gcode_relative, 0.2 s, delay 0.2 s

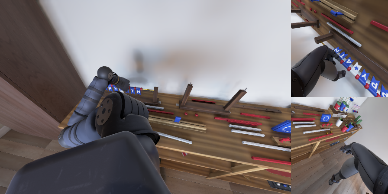R 511 -201 1177, 0 0 -100, 100 0 0, 96, tips 15 -12 123, 21 106 124, 4 106 125, -13 107 122, -28 104 102. L 103 632 1039, -1 77 -64, -77 40 49, 19, tips 15 -23 124, 15 -71 126, 7 -43 74, -10 -40 66, -22 -39 59. Base. Head 70 46. Camera 77 75 1488, 24 65 -72, 94 -34 0

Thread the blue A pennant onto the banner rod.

T2 G91 G1 X18.8 Y-28.2 Z-7.2 A-2.8 B1.2 C-12.7 S19.0
